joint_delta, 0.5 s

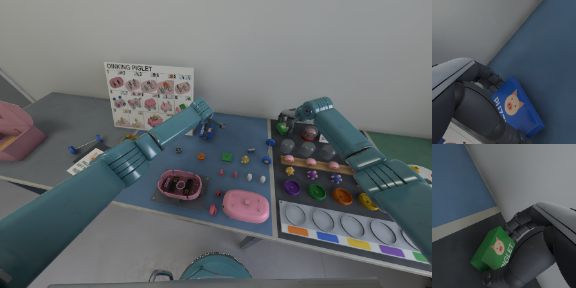R joints 61 33 -38 62 39 -57 3, 692 -349 793, 5 -13 -99, 99 15 3, 57, tips 15 10 124, 21 82 125, 4 82 125. L joints 72 -1 -61 49 21 -63 38, 690 38 787, 4 13 -99, -99 15 -2, 85, tips 15 5 125, 21 -95 125, 4 -96 125. Torso joints 235. Base. Camera 176 -1 1284, 64 -1 -76, -2 -100 0

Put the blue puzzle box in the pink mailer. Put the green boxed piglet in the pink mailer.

R572576516648641352401485t500514499i500492499m500493499 L567609540716638364378485t500487502i500511501m500503500 B500500500
